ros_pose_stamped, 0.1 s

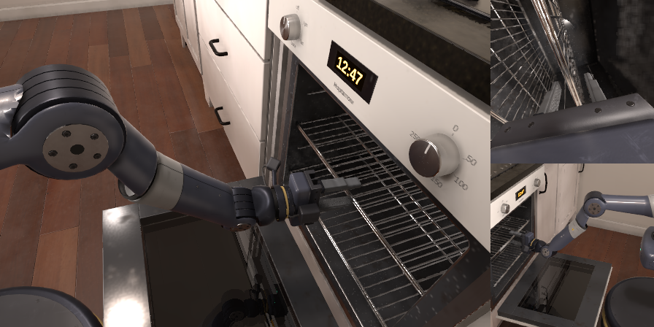R 829 77 225, 99 -15 2, -2 0 100, 45. Camera 508 -235 695, 23 68 -70, 95 -32 0
pose: {position: {x: 0.8289, y: 0.0769, z: 0.2249}, orientation: {x: 0.531, y: 0.456, z: 0.464, w: 0.543}}
gripper: {position: 0.0450}

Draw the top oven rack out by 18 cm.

pose: {position: {x: 0.8458, y: 0.0770, z: 0.2248}, orientation: {x: 0.531, y: 0.457, z: 0.464, w: 0.543}}
gripper: {position: 0.0400}
